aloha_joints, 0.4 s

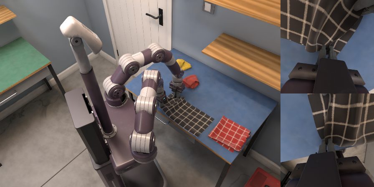R joints -55 55 19 75 -5 30 43, 340 189 774, 5 0 -100, 27 -96 1, 9. L joints 2 44 32 78 4 28 -157, 477 201 774, -3 -3 -100, -48 88 -2, 13. Torso joints 683. Base. Camera -91 -702 2066, 21 62 -76, 90 -42 -9
[0.043, 0.769, 0.558, 1.356, 0.068, 0.488, -2.743, 0.14, -0.951, 0.956, 0.326, 1.311, -0.079, 0.521, 0.743, 0.10, 0.683, 0.000, 0.000, 0.000]

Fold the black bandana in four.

[0.033, 0.778, 0.558, 1.348, 0.083, 0.483, -2.745, 0.03, -0.945, 0.954, 0.333, 1.320, -0.090, 0.515, 0.746, 0.07, 0.683, 0.000, 0.000, 0.000]
